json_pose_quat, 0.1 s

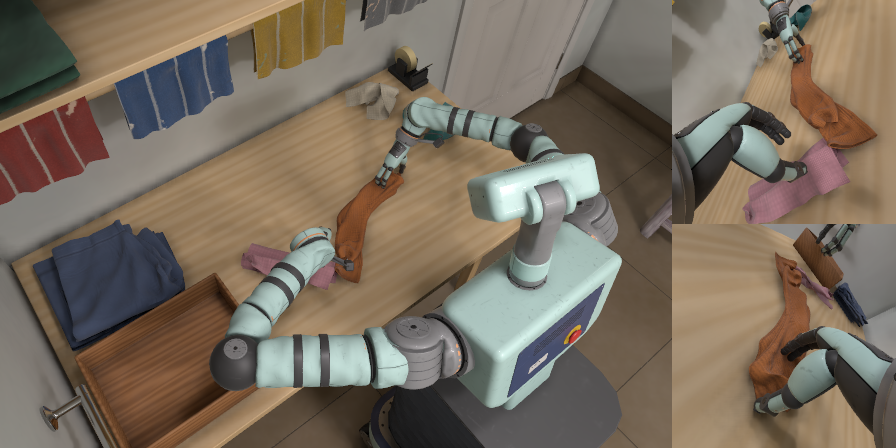R 579 -165 815, 0 1 -100, -11 99 1, 65, tips 13 1 105, 18 78 105, 3 78 105. L 444 171 906, 0 0 -100, -74 67 0, 37, tips 13 -14 104, 18 -64 105, 3 -64 105. Base. Camera -114 575 2052, 44 -35 -83, -60 -80 2
{"right": {"position": [0.579, -0.165, 0.815], "rotation": [0.000, -0.053, 0.999, 0.006], "gripper": 0.065, "thumb": [0.013, 0.001, 0.105], "index": [0.018, 0.078, 0.105], "middle": [0.003, 0.078, 0.105]}, "left": {"position": [0.444, 0.171, 0.906], "rotation": [0.000, -0.408, 0.913, 0.000], "gripper": 0.037, "thumb": [0.013, -0.014, 0.104], "index": [0.018, -0.064, 0.105], "middle": [0.003, -0.064, 0.105]}, "base": [0.000, 0.000, 0.000]}

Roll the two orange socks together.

{"right": {"position": [0.579, -0.163, 0.814], "rotation": [0.000, -0.053, 0.998, 0.014], "gripper": 0.056, "thumb": [0.013, 0.005, 0.105], "index": [0.018, 0.072, 0.105], "middle": [0.003, 0.073, 0.105]}, "left": {"position": [0.445, 0.171, 0.906], "rotation": [0.001, -0.408, 0.913, 0.000], "index": [0.017, -0.064, 0.105]}}
